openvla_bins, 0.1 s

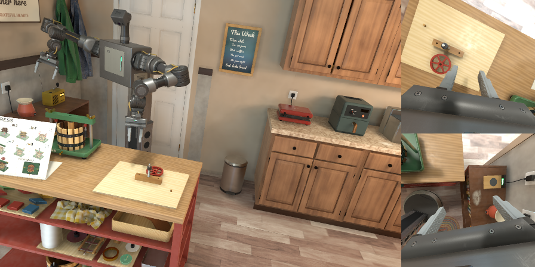R -1067 -406 1986, -38 91 14, -92 -36 -16, 110. L -361 34 1586, -11 99 8, -99 -10 -7, 48. Base. Camera 908, 13 -92 -38

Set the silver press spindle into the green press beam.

128 128 128 128 128 128 255 141 139 125 143 107 125 111 128 128 128
